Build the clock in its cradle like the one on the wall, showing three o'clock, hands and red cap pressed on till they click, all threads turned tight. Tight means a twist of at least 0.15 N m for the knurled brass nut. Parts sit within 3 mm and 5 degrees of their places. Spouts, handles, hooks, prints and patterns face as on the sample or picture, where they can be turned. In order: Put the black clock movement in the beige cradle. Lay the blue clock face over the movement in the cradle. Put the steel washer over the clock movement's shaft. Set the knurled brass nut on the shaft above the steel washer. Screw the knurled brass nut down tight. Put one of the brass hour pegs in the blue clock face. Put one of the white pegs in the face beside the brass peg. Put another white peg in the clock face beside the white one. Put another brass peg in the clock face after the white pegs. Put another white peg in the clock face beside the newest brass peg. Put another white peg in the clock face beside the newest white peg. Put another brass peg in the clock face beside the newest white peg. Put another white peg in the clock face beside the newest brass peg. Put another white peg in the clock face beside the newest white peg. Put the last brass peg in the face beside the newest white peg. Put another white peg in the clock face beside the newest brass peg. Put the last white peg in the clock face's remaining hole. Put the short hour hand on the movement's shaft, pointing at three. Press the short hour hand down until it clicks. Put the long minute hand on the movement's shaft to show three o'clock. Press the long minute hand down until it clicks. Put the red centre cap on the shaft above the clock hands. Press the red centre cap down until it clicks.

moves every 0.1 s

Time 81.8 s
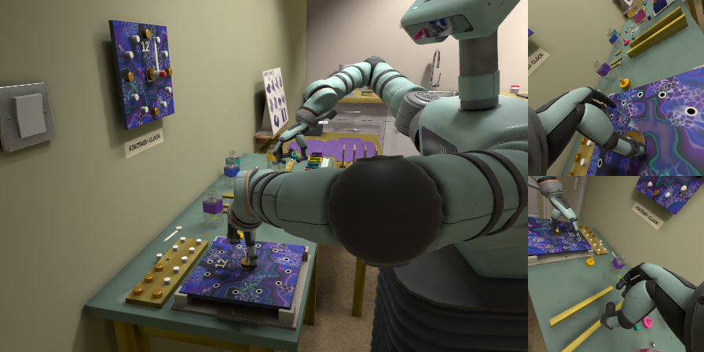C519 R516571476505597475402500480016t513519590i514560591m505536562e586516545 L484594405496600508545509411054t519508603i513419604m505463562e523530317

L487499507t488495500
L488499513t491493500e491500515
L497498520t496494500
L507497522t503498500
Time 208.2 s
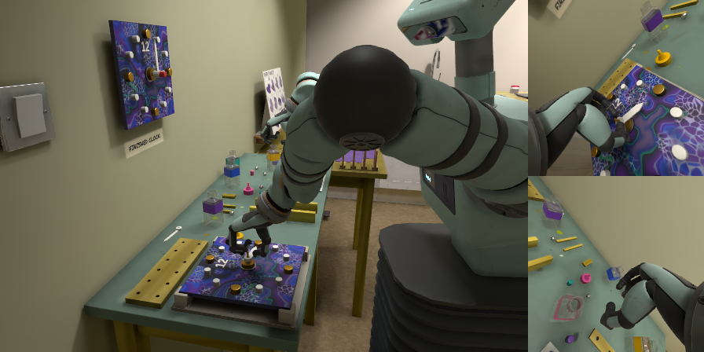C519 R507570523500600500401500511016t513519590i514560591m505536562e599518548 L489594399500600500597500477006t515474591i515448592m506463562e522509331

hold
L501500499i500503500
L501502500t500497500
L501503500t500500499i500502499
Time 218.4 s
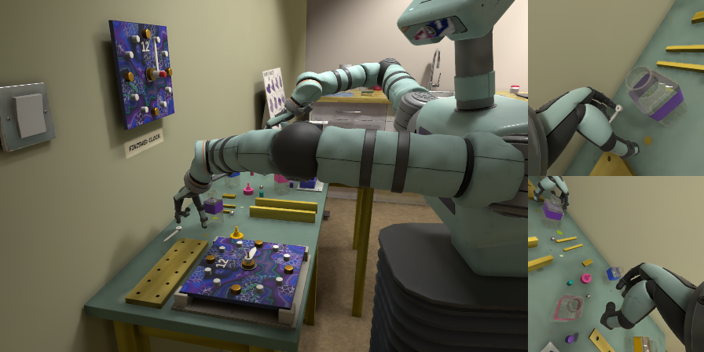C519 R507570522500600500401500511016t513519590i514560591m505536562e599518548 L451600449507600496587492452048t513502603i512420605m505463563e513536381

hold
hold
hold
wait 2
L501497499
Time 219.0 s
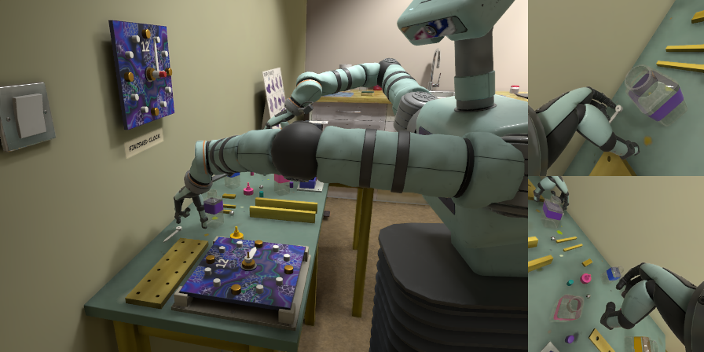C519 R507570523500600500401500511016t513519590i514560591m505536562e599518548 L451600449506600496587493452048t513502603i512420605m505463563e513536381

hold
hold
hold
L501503499
L501507499
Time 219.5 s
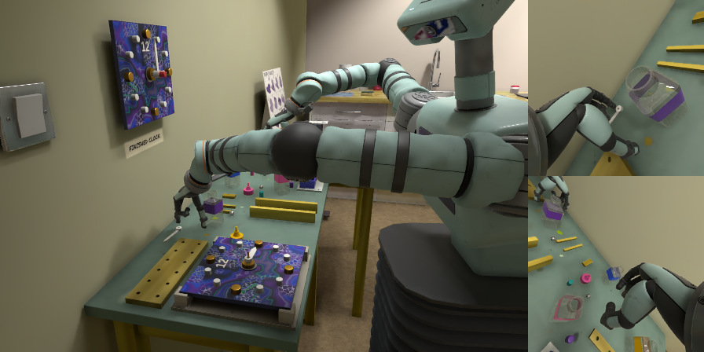C519 R507570522500600500401500511016t513519590i514560591m505536562e599518548 L451600449506600496587493452048t513502603i512420605m505463563e513536382

L501507498
L501506498
hold
L503501498
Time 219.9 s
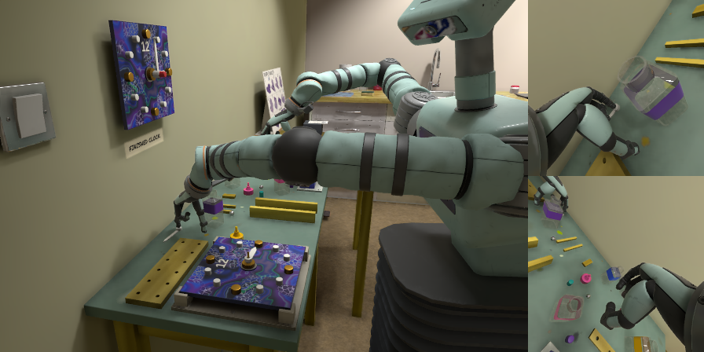C519 R507570522500600500401500511016t513519590i514560591m505536562e599518548 L451603449506600497587493452048t513502603i512419605m505463563e513538382

L506501496
L509501494500500500500i501501500
L512501493
L513500492i501504500
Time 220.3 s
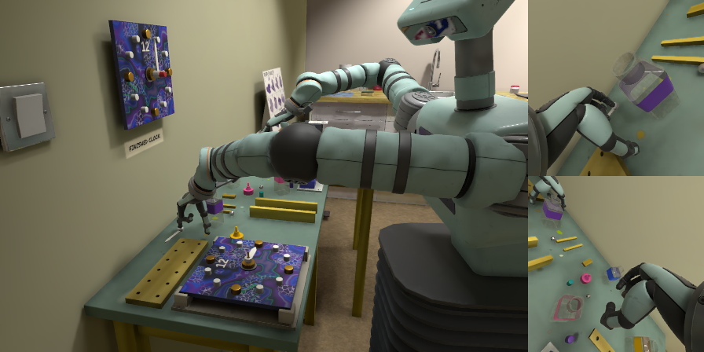C519 R507570523500600500401500511016t513519590i514560591m505536562e599518548 L453603447505600497588494452050t513502603i512416604m505463563e512535378

L513500492i501505501e499491494
L512500493i501505501
L508500495i501505501
Li500506501
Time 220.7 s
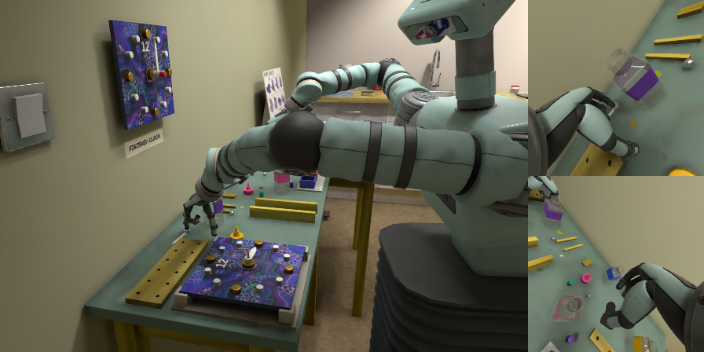C519 R507570522500600500401500511016t513519590i514560591m505536562e599518548 L457603445505600497588494452049t513502604i513418604m505463563e511531375

L502497498i500506501
L502493499
Li500502501
Li500498500
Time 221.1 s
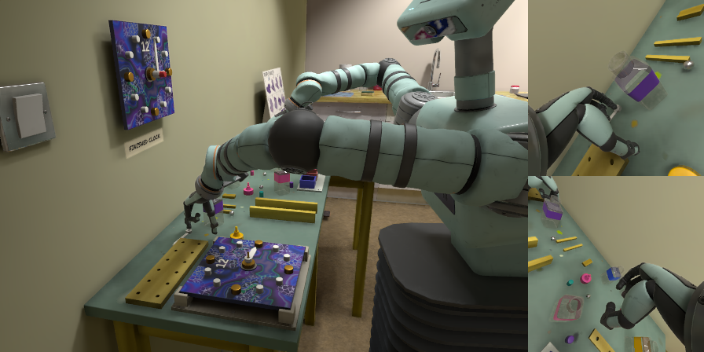C519 R507570522500600500401500511016t513519590i514560591m505536562e599518548 L458602445506600497587493452046t513502604i513423605m505463563e511530375

Li500497500
hold
L501498499t500499498i500501496
L498498500t500494494i500507490
L495497501501501501500t500488487i500511487
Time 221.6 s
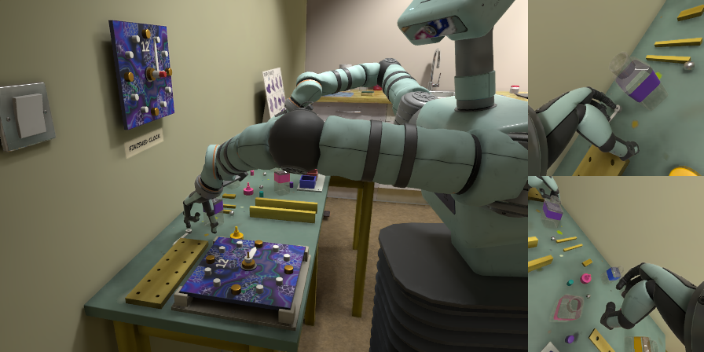C519 R507570522500600500401500511016t513519590i514560591m505536562e599518548 L457602445506600497588493452044t513500602i513424601m505463563e512531375

L495498502501502501500t500488489i500510490
L496498502t500490492i500510495
L496497501500501501500t501491497i501509499
L496497501501501502500t501488499i501511500
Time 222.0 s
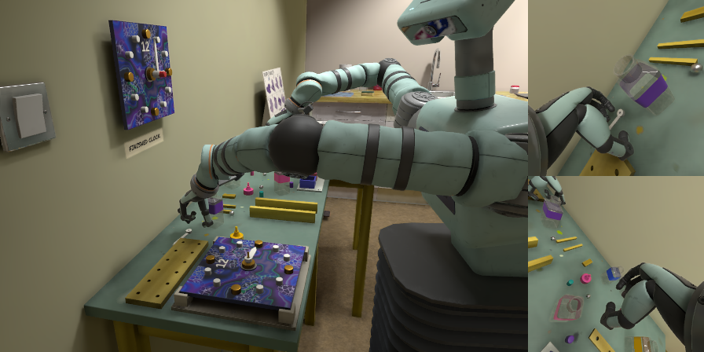C519 R507570522500600500401500511016t513519590i514560591m505536562e599518548 L454601447505600497586494450024t513487591i513437592m505463563e512533377

L496498501t500496500i500501500
L497498501501501501500t500498499i500501499m500500497
L498499501t500502500i500503500m501500500
L498499501500501501500t501500500m500500501
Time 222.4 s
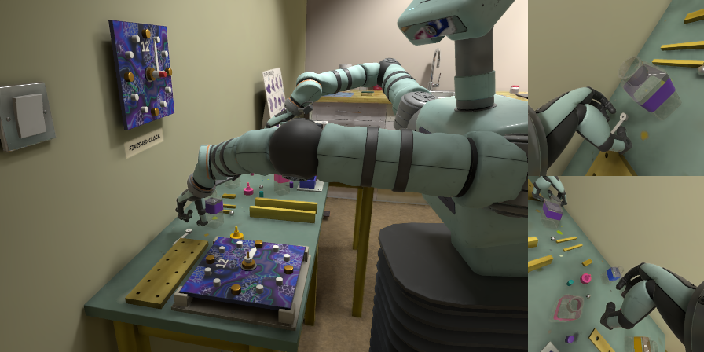C519 R507570522500600500401500511016t513519590i514560591m505536562e599518548 L452601448503600498586496449017t514481590i514441591m505463561e512534378

L498499500500501501500t501497500m500500501
L498500500501501501500t500496500i500502500
L499500500t500495500
L499500500t500500499i501502499
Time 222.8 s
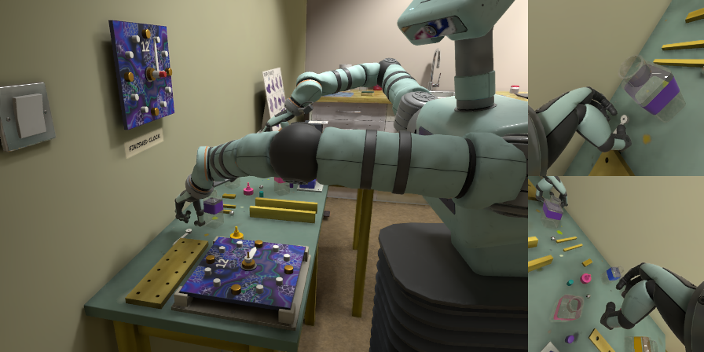C519 R507570523500600500401500511016t513519590i514560591m505536562e599518548 L451602448502600499585497448012t514478591i514445592m505463562e512536378

L499500500500501501500t500499499i501504498m500500498
L499500500t500499500i500501500m500500501
L498500500501500501500t500499500i500501500m500500499
L499500500501500501500t500499501i499498501m500500501
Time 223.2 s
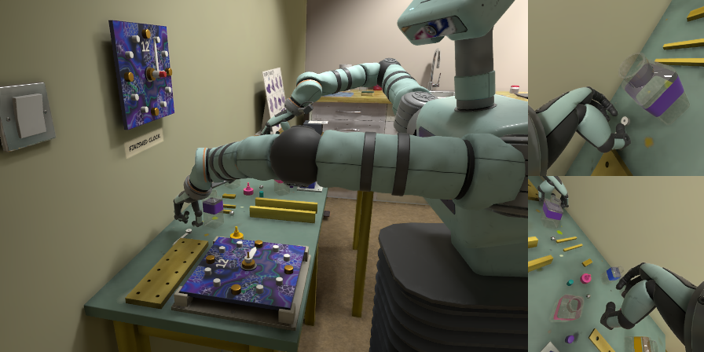C519 R507570523500600500401500511016t513519590i514560591m505536562e599518548 L450603449501600499585498447009t514477590i515447591m505463562e512537380

L499499500501501501500
L499499500
hold
L501499499
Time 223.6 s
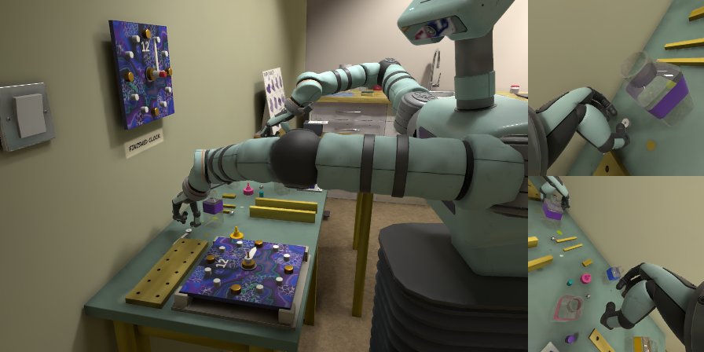C519 R507570522500600500401500511016t513519590i514560591m505536562e599518548 L449603449501600500585499447009t514476591i515446592m505463562e512538380

hold
hold
hold
L502501498
L502504498500500501500
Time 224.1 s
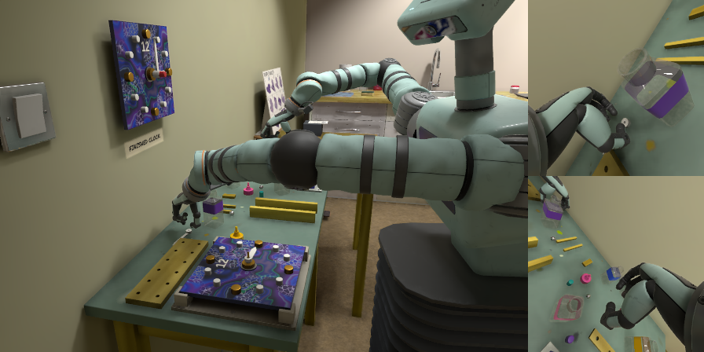C519 R507570523500600500401500511016t513519590i514560591m505536562e599518548 L449604449500600500585500447009t514476591i515445592m505463562e512539380

L502508499
L502510499
L502509499
L501506498
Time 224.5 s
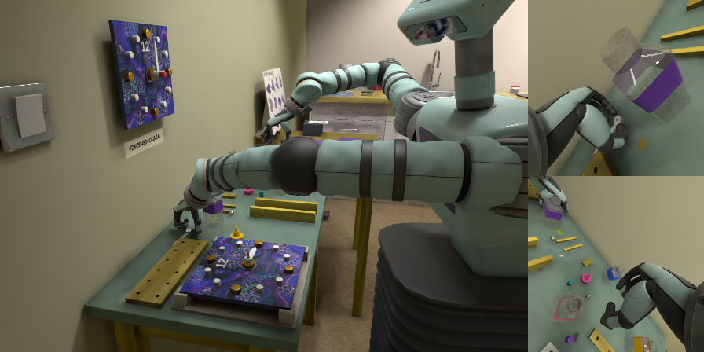C519 R507570523500600500401500511016t513519590i514560591m505536562e599518548 L449608450500600500584500447009t514476591i515446592m505463562e513542381

hold
hold
hold
Lt500497500i500502501
L502499498500501500500t500495500i500504501
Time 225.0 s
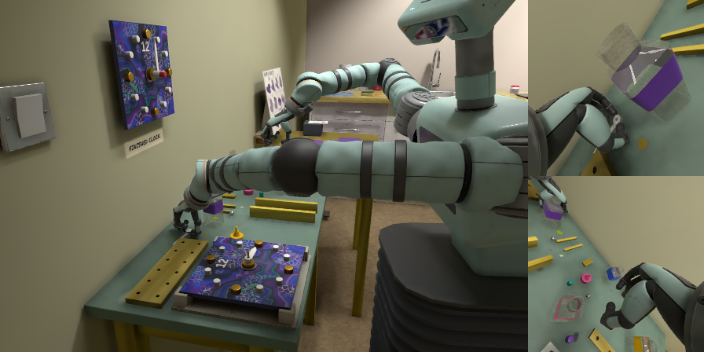C519 R507570523500600500401500511016t513519590i514560591m505536562e599518548 L449609449500600500584500446008t514475591i515446591m505463562e513542381

hold
L502499499i501505500
Lt500502499i500501499
L502498499t501500498i501503498m500500499
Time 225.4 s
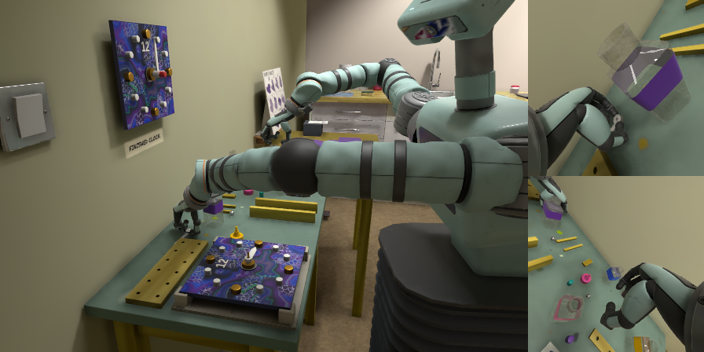C519 R507570522500600500401500511016t513519590i514560591m505536562e599518548 L449609449500600500584500446005t514474591i515449591m505463562e513542381

L502491498t501496497i501504497m500500497
L502480498i501505498
L502465498t500495498m500500497
L503454498500501500500m500500497e500473495
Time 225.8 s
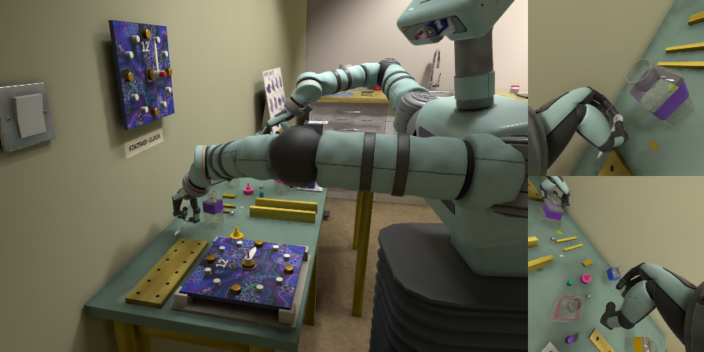C519 R507570522500600500401500511016t513519590i514560591m505536562e599518548 L449598449500600500584500446003t515473589i515450591m505463559e512537379

L509454490500506500500t500495498i500505498
L516460480500513500500i501505498m500500497
L525476468500521499500t501495499
L531491459500527499500
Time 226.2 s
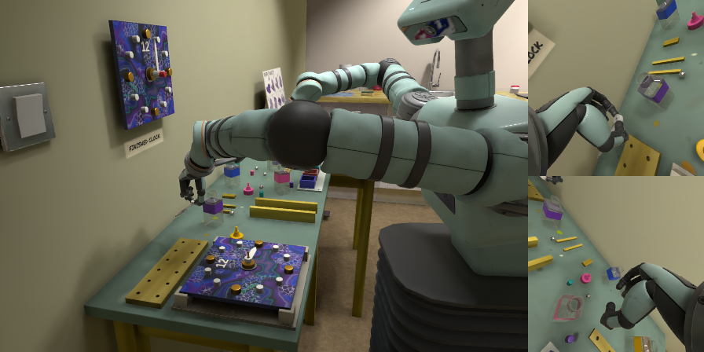C519 R507570523500600500401500511016t513519590i514560591m505536562e599518548 L457585439499600500569500427003t515472590i516450591m505463556e511525364

L534498456501530499500i501506498m500500498
L535499456500530499500
L535500457500530499500
L535500457500531499500t500494498m500499498
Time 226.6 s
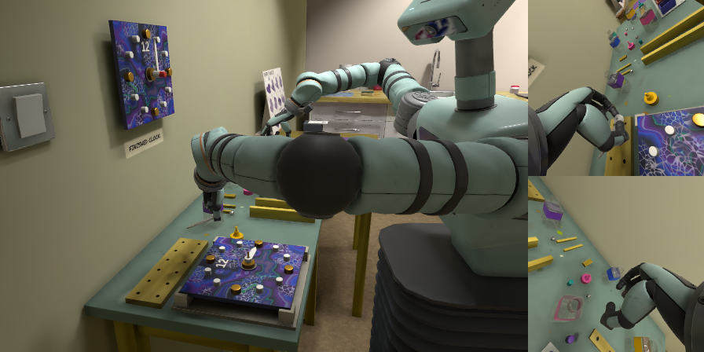C519 R507570522500600500401500511016t513519590i514560591m505536562e600518548 L472585421499600500530501405003t515473590i516450592m505463554e513530338

L535499456500531499500e514513459
L534500457500530498500
L532503459500529498500
L529507463500526499500
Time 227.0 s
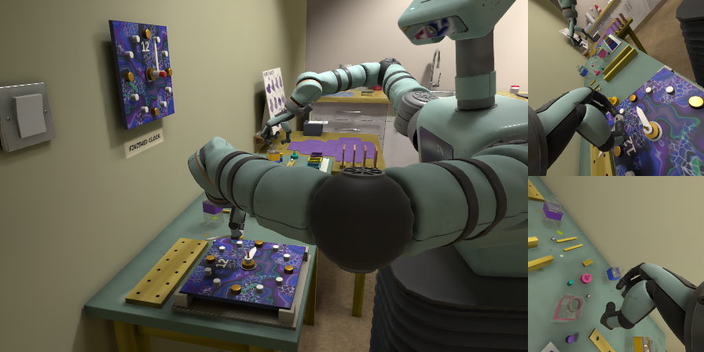C519 R507570522500600500401500511016t513519590i514560591m505536562e599518548 L486586403499600501486501401004t515472590i516450592m505462552e520535321

L519512477500516499500
L508515491499507499500
L502510498
L501503499
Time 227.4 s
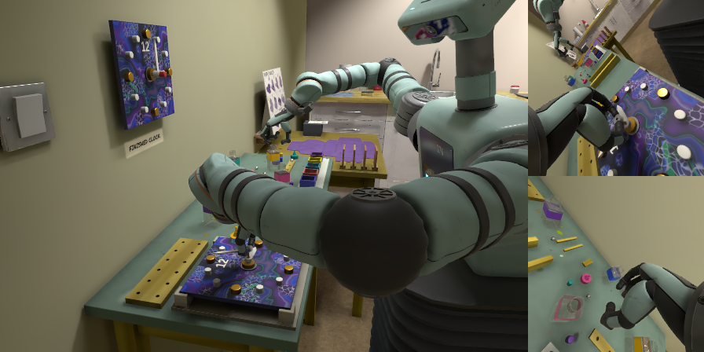C519 R507570522500600500401500511016t513519590i514560591m505536562e599518548 L489591399500600500476500403003t515472590i516450592m505462552e522538317

L501500499
hold
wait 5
L501499500
hold
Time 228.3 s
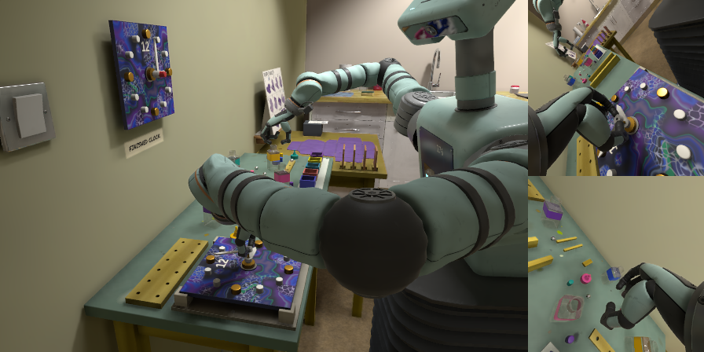C519 R507570522500600500401500511016t513519590i514560591m505536562e599518548 L489591399500600500476500403003t515472590i516450592m505462552e522538317

hold
L501499500503500503500
L501500500506500505500
L501500499507500506500
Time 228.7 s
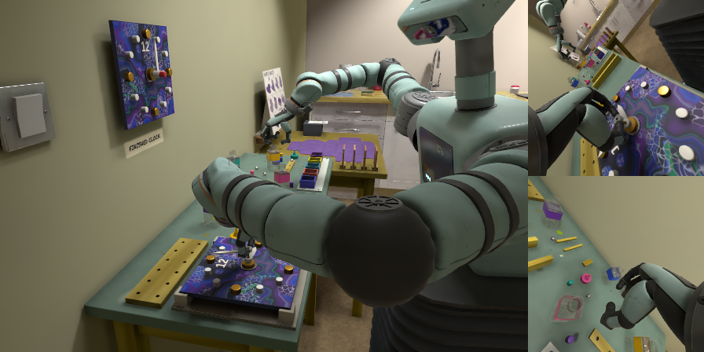C519 R507570522500600500401500511016t513519590i514560591m505536562e599518548 L489591399495600505476504403003t515472590i516450592m505462552e523540316

L501501499507500506500
L500502499
L501504499502500501500
L501505500
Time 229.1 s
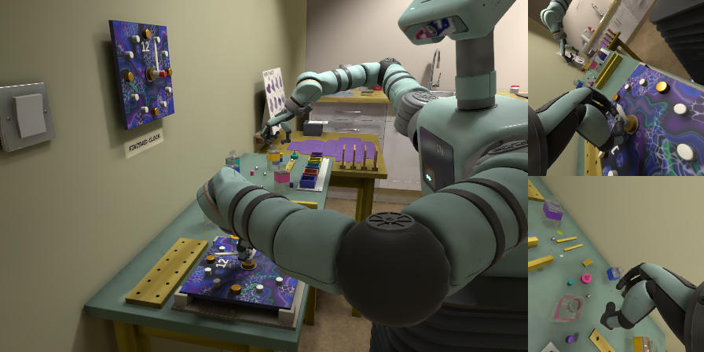C519 R507570522500600500401500511016t513519590i514560591m505536562e599518548 L489593399491599511476508403004t514472590i516450592m505462552e525542313

L501505500
L501503499
hold
Lt502495498i501507496
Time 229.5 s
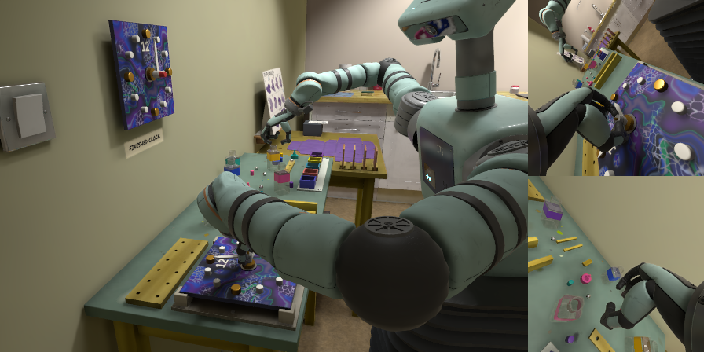C519 R507570522500600500401500511016t513519590i514560591m505536562e599518548 L489594399491599511476508403003t514472590i516450592m505462552e525543313

hold
Lt501496498i500505497
L501499500t500498499i500502499
Lt499500500i500499500
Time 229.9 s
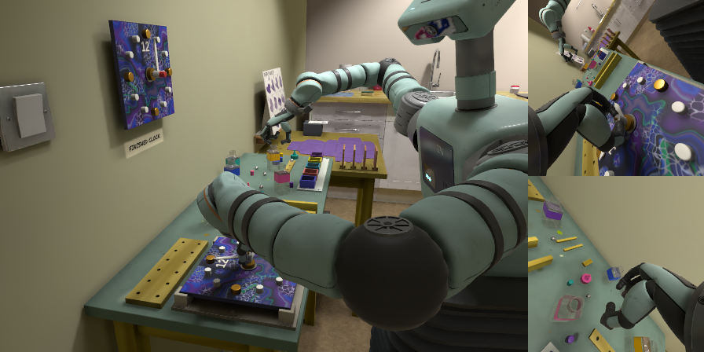C519 R507570522500600500401500511016t513519590i514560591m505536562e599518548 L489595399491599511476508403004t515473590i515450592m505462552e525543313

Lt499501500i500498500
Lt499502500i500498500
Lt499503500i500498500
Lt500502500
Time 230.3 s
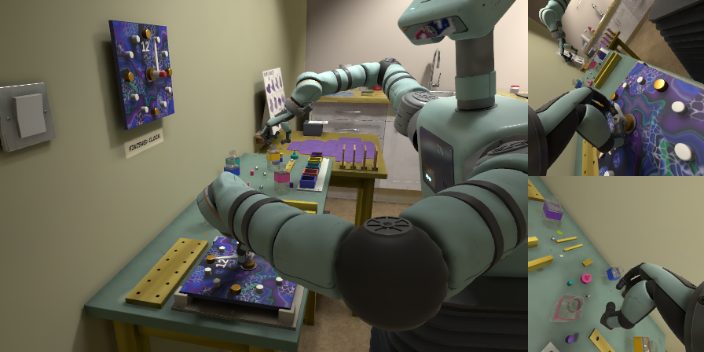C519 R507570522500600500401500511016t513519590i514560591m505536562e599518548 L488595399491599511476508403008t514475590i515448592m505462552e525543313

Li500498500m500500502
Lt501499500m500501505
L501498499
L501497499499500499500m500500505
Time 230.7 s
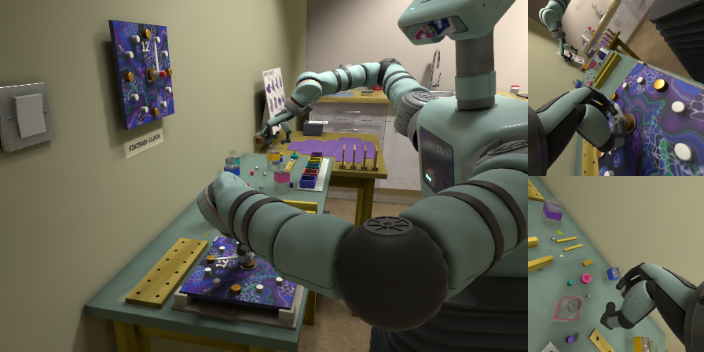C519 R507570522500600500401500511016t513519590i514560591m505536562e599518548 L489594399491599511476508403008t515475590i515446592m505463557e525543313

L501495499494499495500m500500505
L501493499490496491500m500500505
L501492499492476493500e499477502
L501492499497456498500
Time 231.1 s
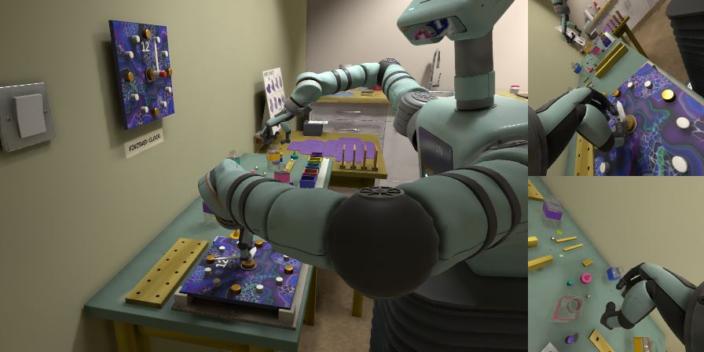C519 R507570523500600500401500511016t513519590i514560591m505536562e599518548 L488592399500600499502499400007t515475590i515446592m505463562e523537315

L503494498500451500500
L503496498501452500500
L502498499500452500500
L501499500500451500500
